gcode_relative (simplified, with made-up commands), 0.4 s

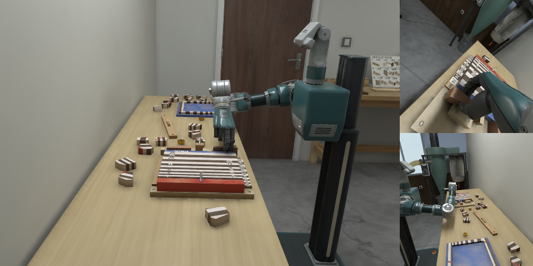R 422 207 884, 1 2 -100, -11 99 2, 18, tips 15 30 124, 24 63 125, 6 62 125, -10 43 56, -22 42 51. Base. Camera 545 1361 1316, -2 -95 -32, -100 1 3

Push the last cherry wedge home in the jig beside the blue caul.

G91 G1 X-1.2 Y-0.2 Z2.6 A0.0 B0.0 C0.0 S23.0
M100 (thumb) -0.7 -9.9 2.2
M100 (index) 0.3 6.8 1.3
M100 (middle) 0.2 6.9 1.9
M100 (ring) 0.4 -0.9 0.0
M100 (little) -0.4 -1.0 -0.1
